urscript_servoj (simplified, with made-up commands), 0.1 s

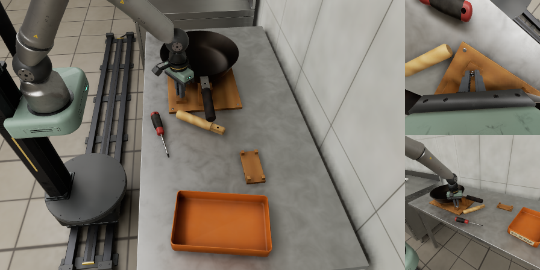R joints 7 28 5 108 -3 44 -38, 528 -26 50, 0 1 -100, -61 80 0, 10. Torso joints 442. Base. Camera 519 -884 801, 7 65 -76, 99 -10 0
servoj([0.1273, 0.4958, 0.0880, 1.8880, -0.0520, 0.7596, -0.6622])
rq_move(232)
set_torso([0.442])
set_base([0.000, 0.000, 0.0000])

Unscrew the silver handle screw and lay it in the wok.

rq_move(140)
